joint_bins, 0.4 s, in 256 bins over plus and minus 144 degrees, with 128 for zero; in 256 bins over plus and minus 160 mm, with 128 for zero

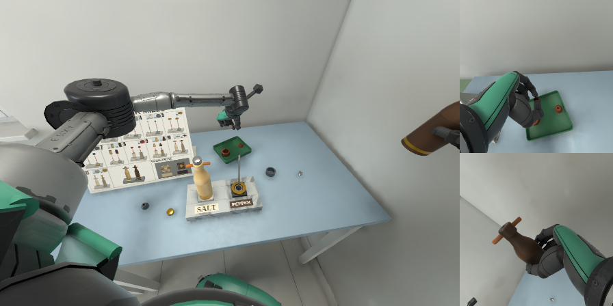R joints -18 57 26 140 28 -38 123, 490 -266 351, 70 70 -14, 71 -70 0, 47, tips 15 14 124, 21 75 126, 4 75 126, -13 73 122, -28 90 109. L joints 94 36 -102 80 52 -77 117, 650 233 130, 21 -13 -97, -51 -86 1, 3, tips 18 -33 106, 19 -58 109, 7 -44 66, -10 -42 58, -21 -41 53. Torso joints 291. Base. Head 21 40. Camera 117 33 529, 66 28 -70, 36 -93 -3

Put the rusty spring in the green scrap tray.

129 129 127 127 127 128 129 84 128 128 128 128 128 128 128 128 128 128 128 128 128 128 128 128 128 128 127 128 129 127 0 128 128 128 128 128 128 128 128 128 128 128 128 128 128 128 128 136 133 127 128 128
